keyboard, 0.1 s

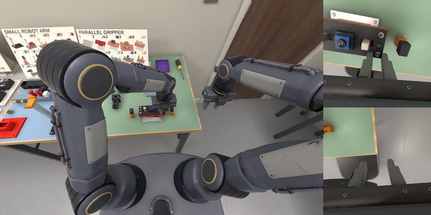R 221 499 313, 0 100 0, 100 0 8, 40. L 10 593 342, 0 100 0, 99 0 15, 16. Base. Head -4 58. Camera 670, 0 85 53, 100 0 0

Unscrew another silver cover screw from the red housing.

L> a1 w1 e12
